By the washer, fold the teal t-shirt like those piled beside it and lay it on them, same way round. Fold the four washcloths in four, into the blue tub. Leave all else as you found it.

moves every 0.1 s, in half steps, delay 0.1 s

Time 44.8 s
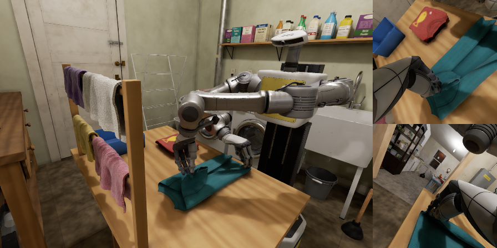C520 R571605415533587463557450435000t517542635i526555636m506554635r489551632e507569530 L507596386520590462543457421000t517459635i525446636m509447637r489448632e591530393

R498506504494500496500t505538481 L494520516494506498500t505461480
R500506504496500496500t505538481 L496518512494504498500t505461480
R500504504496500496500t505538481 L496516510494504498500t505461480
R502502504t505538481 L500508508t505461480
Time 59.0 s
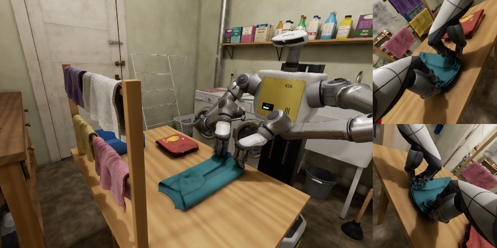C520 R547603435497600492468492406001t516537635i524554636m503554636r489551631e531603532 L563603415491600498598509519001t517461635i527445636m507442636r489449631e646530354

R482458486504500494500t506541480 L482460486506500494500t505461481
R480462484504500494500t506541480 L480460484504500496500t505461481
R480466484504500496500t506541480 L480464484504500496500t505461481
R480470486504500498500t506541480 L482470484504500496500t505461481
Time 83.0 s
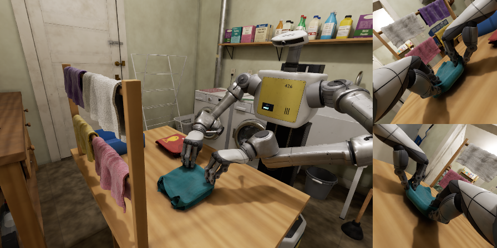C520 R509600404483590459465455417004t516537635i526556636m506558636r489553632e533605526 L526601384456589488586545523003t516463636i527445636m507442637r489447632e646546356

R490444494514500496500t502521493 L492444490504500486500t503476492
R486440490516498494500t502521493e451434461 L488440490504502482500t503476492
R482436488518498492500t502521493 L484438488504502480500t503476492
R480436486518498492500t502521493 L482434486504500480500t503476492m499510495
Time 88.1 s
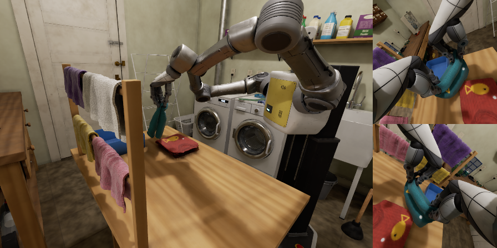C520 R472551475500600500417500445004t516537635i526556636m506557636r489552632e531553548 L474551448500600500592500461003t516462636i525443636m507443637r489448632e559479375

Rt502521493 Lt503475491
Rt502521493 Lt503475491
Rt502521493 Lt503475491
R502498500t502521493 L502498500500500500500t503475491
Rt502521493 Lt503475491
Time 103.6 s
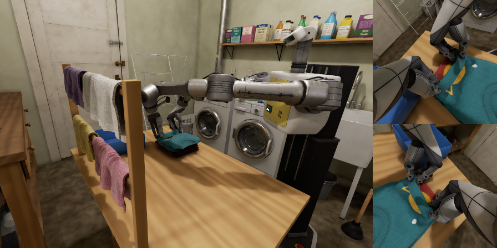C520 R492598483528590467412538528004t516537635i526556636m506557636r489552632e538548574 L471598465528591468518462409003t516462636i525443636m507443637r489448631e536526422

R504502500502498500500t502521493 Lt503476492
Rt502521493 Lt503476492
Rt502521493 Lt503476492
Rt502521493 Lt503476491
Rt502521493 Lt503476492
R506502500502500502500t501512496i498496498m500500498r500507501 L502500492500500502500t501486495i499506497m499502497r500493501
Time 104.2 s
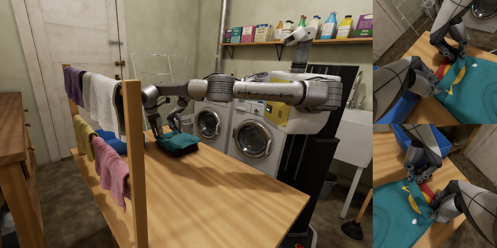C520 R492598483528590468412538528004t516537635i526556636m506557636r489552632e538548574 L471598465528591469518463409003t516462636i525443636m507443637r489448631e536527422

R506502500504500502500t499496499i500512501m500512500r500517501 L502500492502500504500t499503498i501489500m500487499r500481502
R504500500506498504500t498485499i501522499m500522500r500529502 L502500494504500506500t497516499i500480500m499483499r500471501
R502500502506498504500t497482500i499522498m500518499r500519499 L500502496506498506500t497520499i499479498m500479499r500480499
R502500502504500504500t497483499i499517497m500513499r500509498 L500502498506498506500t497519499i499484498m500486499r500490498
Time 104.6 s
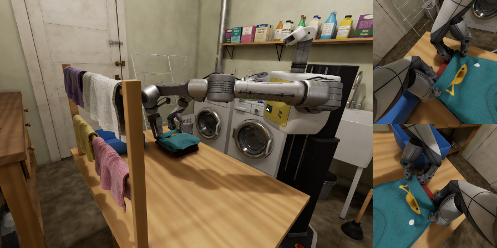C520 R492598484526592471411535529027t515529634i526571637m507573636r489574634e538548573 L470598465526592471519465408025t515470635i525429637m507429636r489425633e536526419

R500498504504500504500t499493499i499506499m500505499r500504498 L500500500504500504500t499507499i500493499m500493499r500497499
R500498506506500506500t500499500m500502500 L498498500504500504500t500501500i500499500
R500498506506500506500t500502501i500499501 L498498502506500504500t500498501
R498496504506500504500 L498496502506500506500m500501500
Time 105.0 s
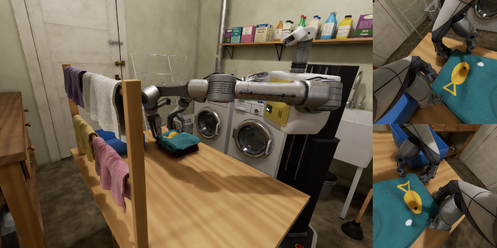C520 R491599485523594475410530531046t513519634i525581635m507581635r489581631e538547574 L468598466522594474521470407046t513481634i525419635m507419635r489419632e536526415

R498496504506500504500t500505500i500499500m500499500r500498500 L498496502506500506500t500498500
R498498506508500506500t501509499i500496500m500497500r500495500 L496498502508500508500
R498498510510502510500t501507499r500495500 L494498504510498510500
R496496510512502510500t500497500i500501500m500501500r500502500 L494498504512498510500
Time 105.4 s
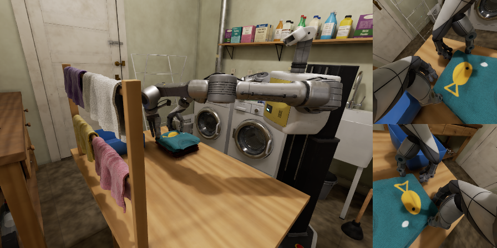C520 R490598487519596479409525532037t515526634i525579635m507579635r489578631e537546573 L467598467518596479522475406043t514479634i525419635m507420635r489419632e536526413

R496496510512502510500 L494496506512498510500
R496498512512502510500e496490496 L490496508512498510500
R494496514512502510500 L490494510510498510500
R492496514512502508500 L490496512510498510500
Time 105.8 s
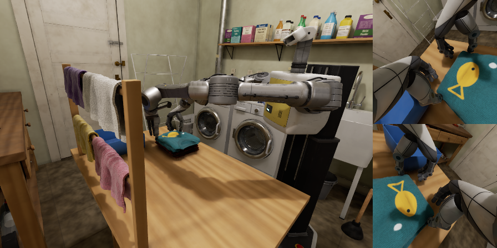C520 R488598491511599488408514536043t514521634i525581635m507581635r489581631e537544572 L463598469510599488525486404043t514479634i524419635m507420635r489419632e536526408

R492496514510502508500 L490494510512498510500
R490496516510502508500 L488494512512498510500
R488492516510500510500 L488494512510498510500
R490490514510500510500 L492492512508500510500e500506504
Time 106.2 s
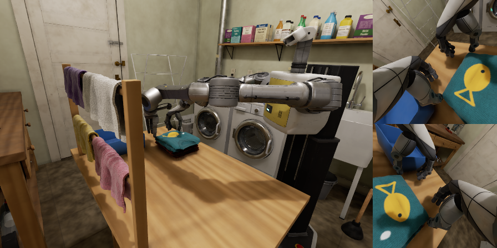C520 R485597494504600495407506537043t514521634i525581635m507581635r489581631e536543572 L460597473503600496527495404043t514479634i524419635m507420635r489419632e536528406

R494488510508500508500 L494488508508500508500e498502504
R500482504506498504500 L498480502506502504500
R504472500 L502472498
R506458498500498500500 L504458494500502500500
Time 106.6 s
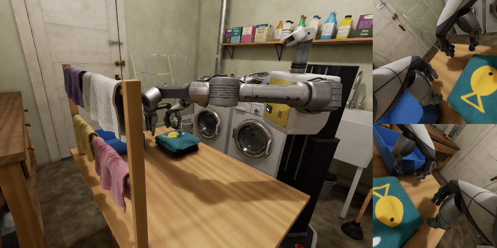C520 R484595496501600500407501537043t514521634i525581635m507581635r489581631e536542572 L458595474500600499527499404043t514479634i524419635m507420635r489419632e536527405

R508446498500496500500 L506446492500504500500
R512436494e496464498 L508434488
R514434492500498500500e494460494 L510432486500502500500
R510456494500498500500 L508456490500502500500
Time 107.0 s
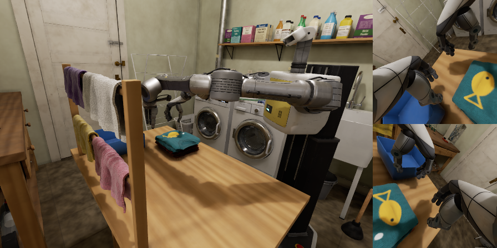C520 R486581495500600499406501535043t514521634i525581635m507581635r489581631e536534573 L459581472500600499525500403043t514479634i524419635m507420635r489419632e537519402

R506482498
L502498500
hold
R502500498
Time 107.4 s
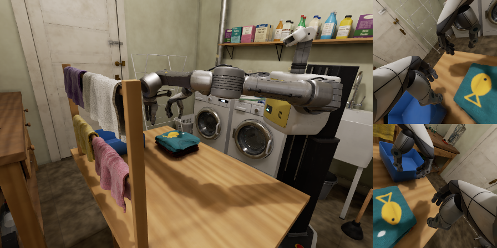C520 R486579495501600499406501534043t514521634i525581635m507581635r489581631e536532573 L459579471500600499524499403043t514479634i524419635m507420635r489419632e537519402

hold
R502498496
R500500496
hold
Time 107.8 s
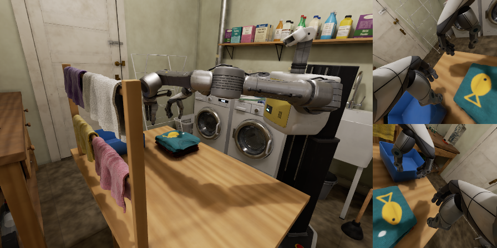C520 R486580495501600499406501534043t514521634i525581635m507581635r489581631e535533572 L459579471500600499524499403043t514479634i524419635m507420635r489419632e537519402

hold
L504498498
hold
B501498503
B503493512
B507485525
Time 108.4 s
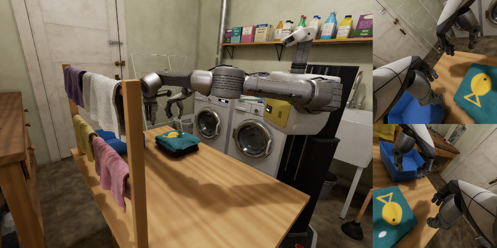C520 R486580494501600499406501534043t514521634i525581635m507581635r489581631e535533572 L459579471500600499524499403043t514479634i524419635m507420635r489419632e537519402

B511477538
B514470549
B517464558
B520460566
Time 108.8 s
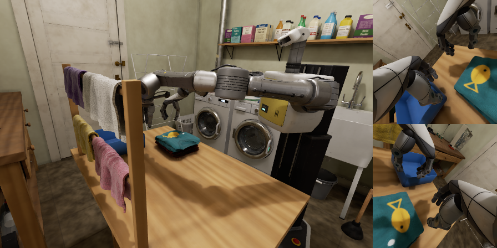C520 R480580485501600500403501524043t514521634i525581635m507581635r489581631e520533568 L456579459500600499534499406043t514479634i524419635m507420635r489419632e541519399

B522457573
B523455576
B524455577
B523456575
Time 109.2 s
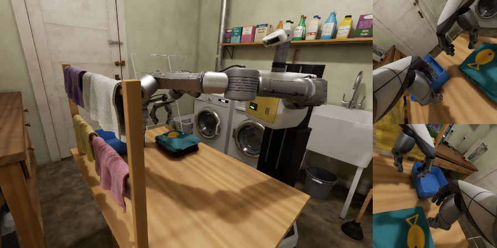C520 R469580464501600500400501500043t514521634i525581635m507581635r489581631e485533551 L452579433500600499556499417043t514479634i524419635m507420635r489419632e550519393

L504498498 B522458571
B519461565
B517466557
B513472547
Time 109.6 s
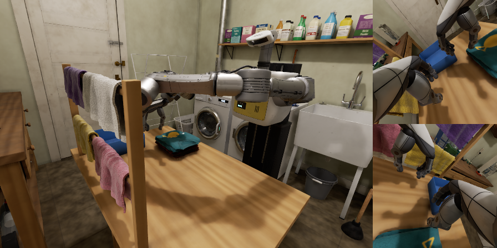C520 R464580443501600500402501480043t514521634i525581635m507581635r489581631e463533533 L454580409500600499571499430043t514479634i524419635m507420635r489419632e558519391

B510479535
B506487522
B503495509
hold
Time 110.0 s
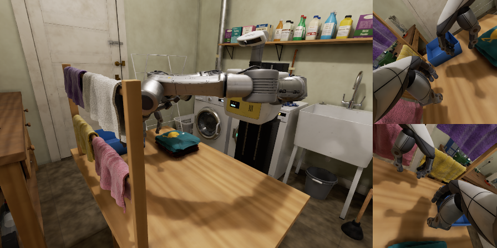C520 R463580434501600500404501471043t514521634i525581635m507581635r489581631e456533526 L456580399500600500577499437043t514479634i524419635m507420635r489419632e560519390

hold
hold
hold
R502494500498496502500t500499500i500501500m500501500r500501500 L506494502500494502500t500501500i500499500m500499500r500498500
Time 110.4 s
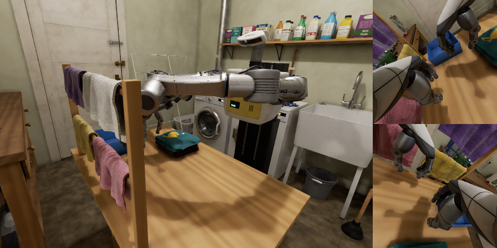C520 R464580434501600500404501471043t514521634i525581635m507581635r489581631e456533525 L456579399500600499578499437043t514479634i524419635m507420635r489419632e560519390

R504488500498494504500 L512488504502488506500
R504482500496492506500t500499500r500501500 L518482504502486508500
R504480500496492508500 L518480504502484508500t500501500
R502480500496490508500 L518480504502482508500
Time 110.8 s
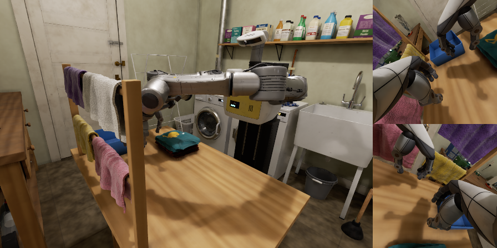C520 R463577434498600498406497466045t514520634i525582635m507582635r489582631e456532527 L458577400497600500582503444045t514480634i525418635m507419635r489418632e567514385

R500480500496490508500 L518478502502482510500
R498476498494490508500 L520476500502480510500
R500472496494488510500 L520474498502478510500e532454491
R500470496494486510500 L522472498502478512500
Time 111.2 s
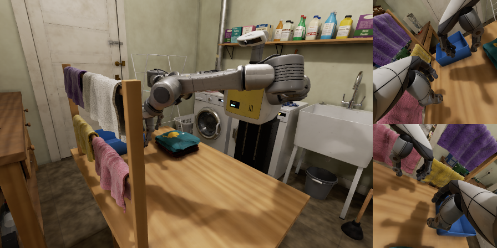C520 R463574433493600495409491460045t514520634i525582635m507582635r489582631e455530529 L461573400491600501589509455045t514480634i525418635m507419635r489418632e573508382

R496470496494486510500 L522468496502476512500
R494468494494486510500 L522466492502474512500
R494464492492486510500 L522466490504474512500e530450505
R494462492492486510500 L526466493504474512500e542492481
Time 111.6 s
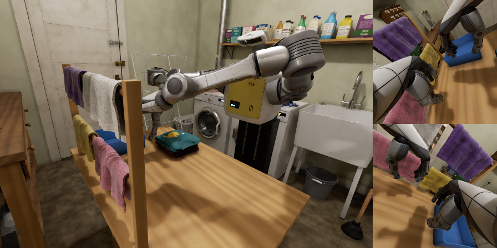C520 R461566431485598488415482451045t514520634i525582635m507582635r489582631e455527533 L465566398481598499595518473045t514480634i525418635m507419635r489418632e582491382

R492460490492484512500 L528466493504474514500e551530461
R492458488492484512500 L526462487504472516500e551548457
R492458488492484512500 L524458483504470516500
R488456490492484512500e500482516 L524454481504470514500
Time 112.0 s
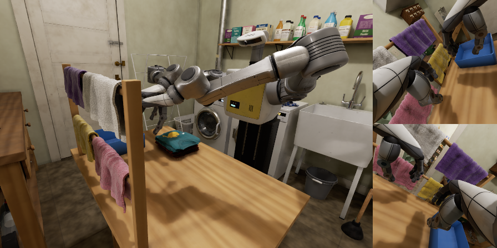C520 R459558429479596481423472443045t514520634i525582635m507582635r489582631e454525536 L469558395471596496596529493045t514480634i525418635m507419635r489418632e594498374

R486454490492484512500 L524452479504470514500
R488452488492484512500 L524452479504470514500
R488452486492484512500 L524454479504470516500
R488452482488488514500 L525454477500474518500
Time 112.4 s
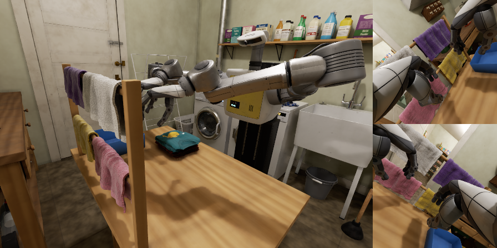C520 R456549426474593474432463436045t514520634i525582635m507582635r489582631e454522539 L473549391464593492592537512045t514480634i525418635m507419635r489418632e600501370

R488452480486494516500 L523452474496476520500
R491452474484498518500 L521452468492480520500
R493450466482502518500 L519450464488482522500
R497450456482502518500e505504460 L515450456488482522500e516514492
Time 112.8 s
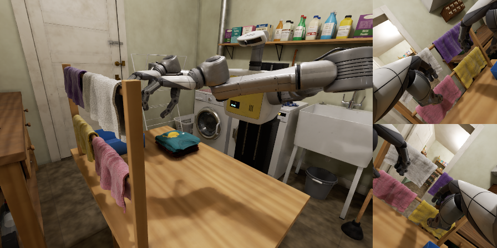C520 R453539421465587464441450437045t514520634i525582635m507582635r489582631e455521539 L478539385453587483582550527045t514480634i525418635m507419635r489418632e606505368

R497450450482502518500e505502454 L511452452490484522500e510512496
R499450446482502518500e507504448 L507450450490484522500e508512496
R499450444482502516500e509506446 L507450446488484522500
R499452442482502516500e511506444 L505452446488486520500
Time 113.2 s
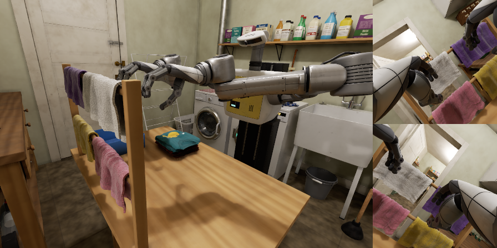C520 R451527408453575453448434446045t514520634i525582635m507582635r489582631e456521527 L479526373441574468567567533045t514480634i525418635m507419635r489418632e610507366

R499452442484502516500e513504444 L503454448490486518500
R499454444486502514500e515504444 L503456448492486518500
R499458448486502512500e517500446 L501456450492488516500
R499460452486500512500 L501458454492490516500
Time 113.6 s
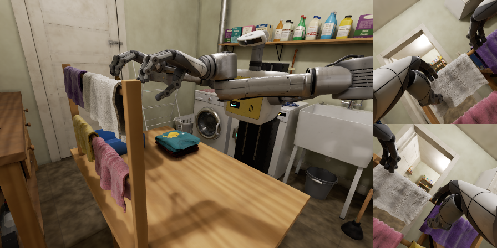C520 R450517395445564446454423455045t514520634i525582635m507582635r489582631e459521515 L479517360436564457554577534045t514480634i525418635m507419635r489418632e611509366

R499462456488500512500 L501462458492490514500
R501466460490500512500 L501468462494490512500
R501470464490502510500 L501470468494492512500
R498482480 L502482482
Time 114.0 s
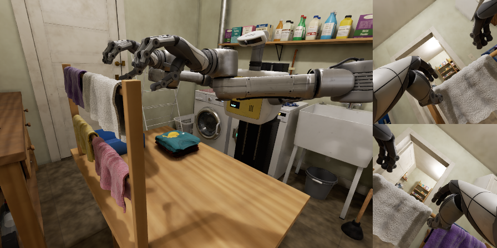C520 R449510386441556442460417460045t514520634i525582635m507582635r489582631e462520509 L479510352434556450545583534045t514480634i525418635m507419635r489418632e611511365

R500492496 L502492496498498502500
hold
hold
hold
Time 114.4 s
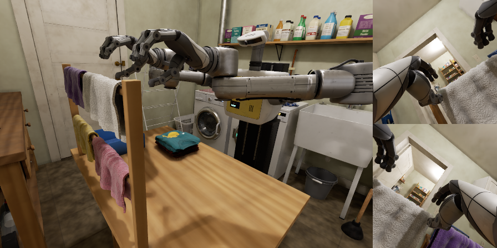C520 R449507383439553441462415463045t514520634i525582635m507582635r489582631e463520506 L479507349434553448542585533045t514480634i525418635m507419635r489418632e610511365

hold
L498498502
R498498504
L498498504
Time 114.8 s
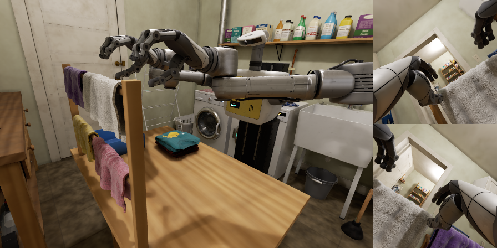C520 R449507383439553441462415463045t514520634i525582635m507582635r489582631e463521506 L479507349434553448542585533045t514480634i525418635m507419635r489418632e610512365

hold
hold
hold
R496504498 L496502498
R490508492 L490508492
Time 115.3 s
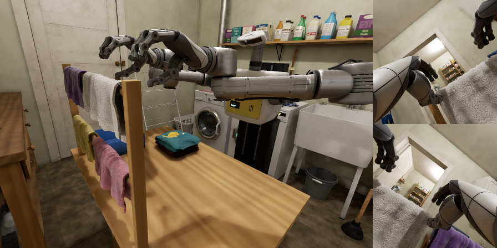C520 R448507383439553441462415463045t514520634i525582635m507582635r489582631e463521506 L479507349434553448542585533045t514480634i525418635m507419635r489418632e609512365

R484512488 L484512486500498502500
R480514484 L480514484e474512503
R478516482 L478514484
R478516484498502502500e508508482 L478514482
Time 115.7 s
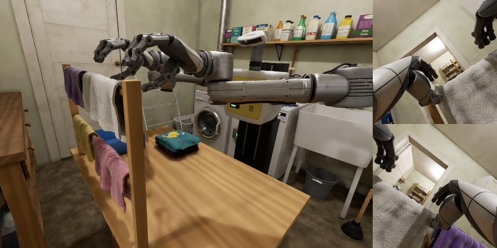C520 R445510380439554441462416463045t514520634i525582635m507582635r489582631e464523504 L475510346434553447541585534045t514480634i525418635m507419635r489418632e607514366

R480514484 L480516482
R480512484 L482514484498498500500
R482512486 L484510486
R486510490 L486508490
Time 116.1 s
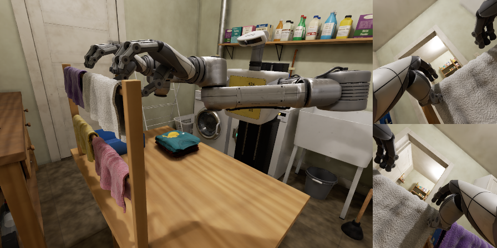C520 R440514375438553442462415464045t514520634i525582635m507582635r489582631e465525500 L470514341434553446541585533045t514480634i525418635m507419635r489418632e602517366

L494504496
R500500502
hold
hold
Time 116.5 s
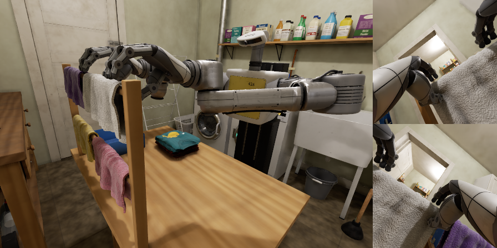C520 R438515374438553441462415464045t514520634i525582635m507582635r489582631e465526500 L469515339434553446541585533045t514480634i525418635m507419635r489418632e601518367

L500498502
hold
hold
hold
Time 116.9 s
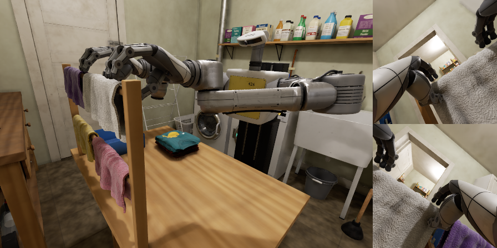C520 R438515374438553441462415464045t514520634i525582635m507582635r489582631e465526500 L469515339434553446541585533045t514480634i525418635m507419635r489418632e601518367

hold
Rt500501500i500499500r500499500 Lt500499500r500501500
Rt501504500i500496500m500496500r500496500 Lt501496500i500503500m500504500r500505500
Rt501505500i500495500m500495500r500495500 Lt501495500i500504500m500505500r500506500
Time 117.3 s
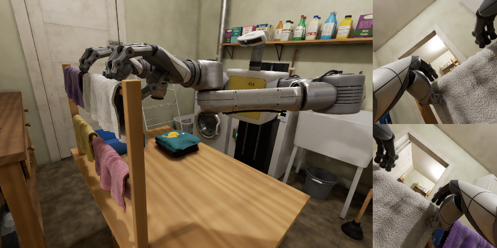C520 R438515374438553441462415464045t514520634i525582635m507582635r489582631e465526500 L469515339434553446541585533045t514480634i525418635m507419635r489418632e601518367

Ri500495500m500495500r500495500 Lt501495500i500504500m500505500r500506500
Rt501504500i500495500m500495500r500495500 Lt501496500i500504500m500505500r500506500
Ri500495500m500495500r500495500 Lt501496500i500504500m500505500r500506500
Rt501503500i500495500m500495500r500495500 Lt501496500i500504500m500505500r500506500
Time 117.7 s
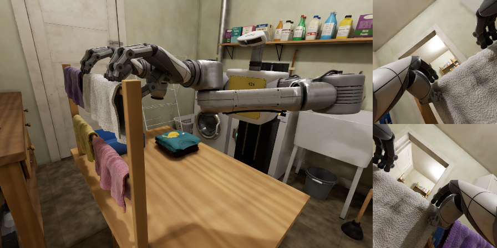C520 R438515374438553441462415464033t515526634i525575635m507575635r489575631e465526500 L469515339434553446541585533033t515474634i524424635m507425635r489426632e601518367

Rt501503500i500495500m500495500r500495500 Lt501496500i500504500m500505500r500506500
Rt501504500i500495500m500495500r500495500 Lt501496500i500504500m500505500r500506500
Ri500495500m500495500r500495500 Lt501496500i500504500m500505500r500506500
Rt501504500i500494500m500495500r500495500 Lt501496500i500504500m500505500r500506500
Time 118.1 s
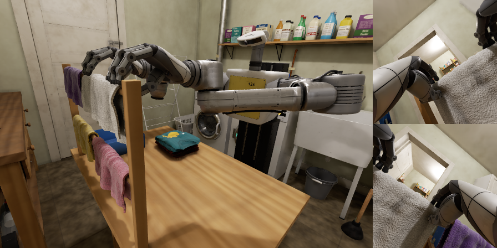C520 R438515374438553441462415464025t515529634i525570636m507570635r489569631e465526500 L469515339434553446541585533025t515471634i524428635m506431635r489433632e601518367

Ri500494500m500494500r500495500 Lt501495500i500504500m500505500r500506499
Rt501504500i500493499m500494499r500494500 Lt501494500i500504501m500506500r500507499
Rt501505500i499491499m500493499r500494499 Lt501493499i500504500m500507499r500508499
Rt501506500i499496499m500495499r500493499 Lt501497499i500506500m500508499r500503499
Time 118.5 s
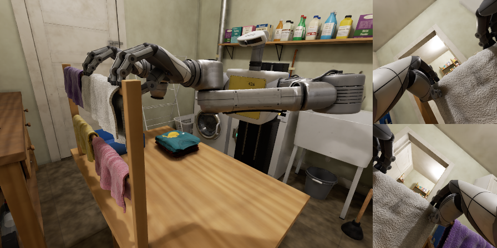C520 R438515374438552441462415464020t515531634i526567637m507567637r489566632e465525500 L469515339434552446541585533020t515470635i525433636m507434637r489436633e601518367

Rt500503499i499495498m500496498r500497499 Li500507499m500503498
Rt501509498i499491498m499494498r500496498
Rt502514496i499488497m499493497r500495498 Li500506499
Rt502516496i498487496m499492497r500496498 Lt501491498i499505498m499506498r500503499
Rt502516496i498488496 Lt501487497i499507497m499507498
